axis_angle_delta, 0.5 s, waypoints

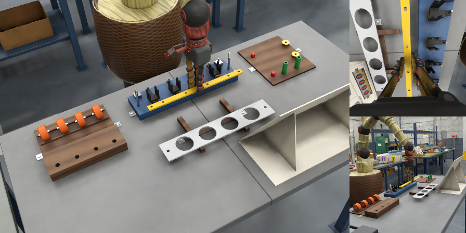R 544 -170 99, 1 -1 -100, -97 24 -2, 19. Camera 1237 -832 992, -53 43 -73, 67 74 -5

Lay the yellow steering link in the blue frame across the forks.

position: -10.1 2.7 3.8; rotation: 0.29 0.96 0.02 0.7; gripper: 0.9
